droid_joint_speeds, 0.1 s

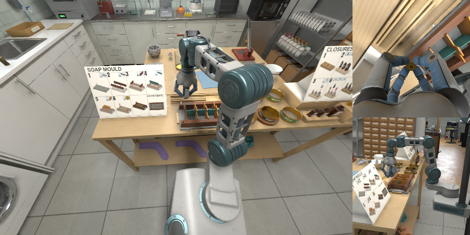R joints -1 -33 7 93 4 78 -163, 535 199 134, 4 1 -100, -97 -22 -4, 20, tips 0 -19 156, 19 0 156, 0 20 157, -20 0 157. Torso joints 521. Base. Camera 13 174 605, 59 9 -80, 15 -99 0

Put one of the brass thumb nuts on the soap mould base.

[-0.04, 0.00, 0.08, 0.02, -0.22, -0.04, 0.08, 0.97, 0.000, 0.000, 0.000, 0.000, 0.000, 0.000, 0.000, 0.000, 0.000, 0.000, 0.000, 0.000, 0.000, 0.000, 0.000, 0.00]
